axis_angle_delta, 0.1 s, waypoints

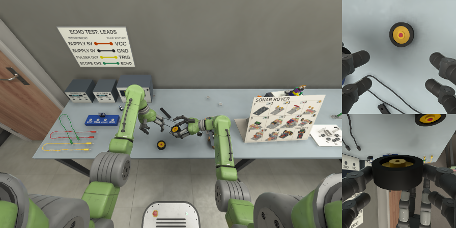R 524 -22 941, 19 87 -46, -97 23 3, 50, tips 18 -34 146, 18 32 148, -18 45 147, -18 -45 147. L 510 93 949, -11 -26 -96, -3 97 -26, 68, tips 18 43 146, 18 -42 147, -18 -42 146, -18 42 147. Base. Head 0 52. Camera 109 1 1597, 62 0 -79, 0 -100 0

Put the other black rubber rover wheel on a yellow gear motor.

right position: 2.5 -6.7 0.6; rotation: -0.99 0.05 0.15 28.0; gripper: 3.5; thumb: 0.0 0.7 -0.1; index: 0.0 -0.9 -0.2; middle: 0.0 0.1 0.0; ring: 0.0 0.0 0.0
left position: -1.7 -2.4 -3.9; rotation: 0.39 0.03 0.92 28.5; gripper: 6.9; thumb: 0.0 0.1 0.0; index: 0.0 -0.1 0.0; middle: 0.0 -0.1 0.0; ring: 0.0 0.1 0.0
base: 0.0 -0.1 0.0
head: -0.2 0.1
